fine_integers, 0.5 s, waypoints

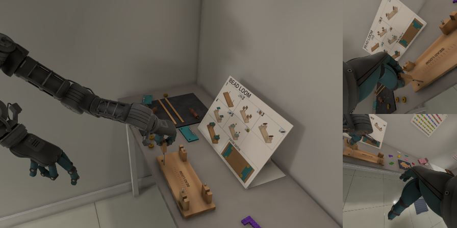R 433 -155 298, 0 0 -100, 100 0 0, 96, tips 15 -12 123, 24 105 124, 6 106 125, -10 40 66. L 659 216 139, -18 32 -93, -86 -52 -1, 12, tips 15 -32 124, 24 -58 126, 6 -59 125, -10 -43 56. Base. Camera 826 -644 866, -13 82 -56, 99 16 0
43254,-15460,29755,22207,22220,-2,9600,1503,-1228,12299,2370,10538,12434,607,10630,12534,-1019,4000,6638,65918,21618,13887,-25373,14267,4707,1169,1468,-3204,12398,2394,-5835,12553,640,-5912,12519,-980,-4260,5583,0,0,0

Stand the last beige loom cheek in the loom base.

43248,-15463,29759,22208,22222,-5,9600,1492,-1200,12307,2312,10562,12425,593,10631,12533,-1020,4001,6628,65961,21543,12860,-25284,14325,4589,0,1668,-4204,12198,2231,-5283,12386,576,-5476,12328,-978,-4264,5576,5,3,0
